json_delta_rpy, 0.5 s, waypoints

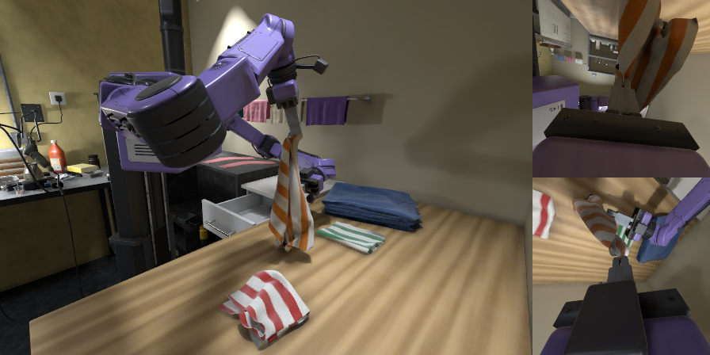R 426 -86 1192, 24 33 -91, -2 94 33, 3. L 413 -37 989, -53 -82 -23, 84 -54 0, 2. Base. Camera 450 -720 1230, -15 95 -26, 99 16 1

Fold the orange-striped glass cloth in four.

{"right": {"position": {"x": -0.9, "y": -1.6, "z": 0.9}, "rotation": {"roll": 0.4, "pitch": 2.4, "yaw": -5.1}, "grip": 0.05}, "left": {"position": {"x": 2.8, "y": 17.5, "z": 7.4}, "rotation": {"roll": 2.8, "pitch": -1.5, "yaw": 2.0}, "grip": 0.00}, "base": {"forward": 0.0, "left": 0.0, "turn_left": -0.1}}
